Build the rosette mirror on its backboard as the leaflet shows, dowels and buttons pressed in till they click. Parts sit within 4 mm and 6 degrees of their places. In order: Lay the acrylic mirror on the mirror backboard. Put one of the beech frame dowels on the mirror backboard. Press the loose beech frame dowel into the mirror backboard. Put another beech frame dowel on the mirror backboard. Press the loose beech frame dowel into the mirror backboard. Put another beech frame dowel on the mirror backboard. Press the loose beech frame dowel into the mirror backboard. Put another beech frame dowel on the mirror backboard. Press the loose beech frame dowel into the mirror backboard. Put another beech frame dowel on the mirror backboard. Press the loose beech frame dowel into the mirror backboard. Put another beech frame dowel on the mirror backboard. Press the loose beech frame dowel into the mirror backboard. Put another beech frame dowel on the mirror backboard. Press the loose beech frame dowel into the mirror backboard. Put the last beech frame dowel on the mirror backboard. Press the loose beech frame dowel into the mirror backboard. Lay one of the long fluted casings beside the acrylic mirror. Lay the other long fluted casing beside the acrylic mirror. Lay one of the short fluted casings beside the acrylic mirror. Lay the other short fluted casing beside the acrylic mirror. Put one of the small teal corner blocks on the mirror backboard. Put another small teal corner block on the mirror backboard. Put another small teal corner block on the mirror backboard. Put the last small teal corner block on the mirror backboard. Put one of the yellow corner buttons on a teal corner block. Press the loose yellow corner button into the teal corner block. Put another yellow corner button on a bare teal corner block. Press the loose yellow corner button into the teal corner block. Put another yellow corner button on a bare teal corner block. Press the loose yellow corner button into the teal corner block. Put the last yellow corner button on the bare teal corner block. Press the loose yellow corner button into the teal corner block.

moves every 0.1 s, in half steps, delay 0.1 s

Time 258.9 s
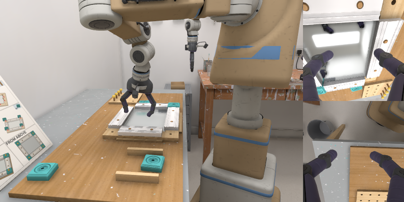C518 R557552559500600500486500401057t500463646i500537647e606464570 L482573439488595527402484510071t500544646i500456647e472486376

L431496420490496497500
L429496419490496497500
L431498420489496495500
L432498421489496495500
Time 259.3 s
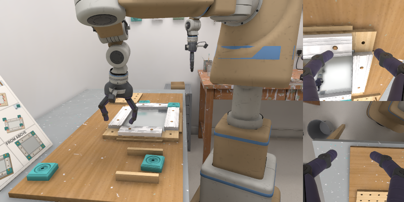C518 R557552559500600500486500401057t500463646i500537647e606464570 L464573419491598519401489508071t500544646i500456647e476485356

L432496421490498497500
L432496422490498497500
L429498419489496496500
L432498421489496496500
